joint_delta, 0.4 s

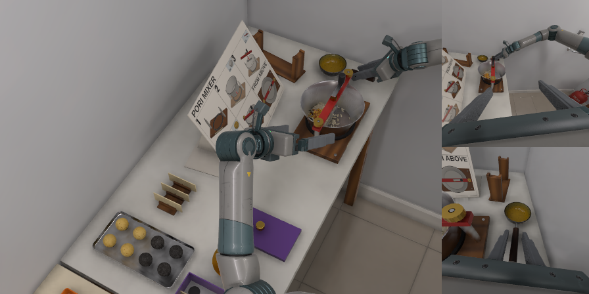R joints 89 63 -120 84 52 -19 -127, 760 -534 47, 71 3 -71, 4 -100 0, 36. L joints 66 26 -42 94 -74 81 -11, 611 -14 333, -14 -84 -52, -92 -8 39, 128. Torso joints 713. Base. Camera 130 751 1448, 44 -42 -79, -74 -67 -5

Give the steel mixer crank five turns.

R642559470645622340415519 L500500500499500500499500 B500500500
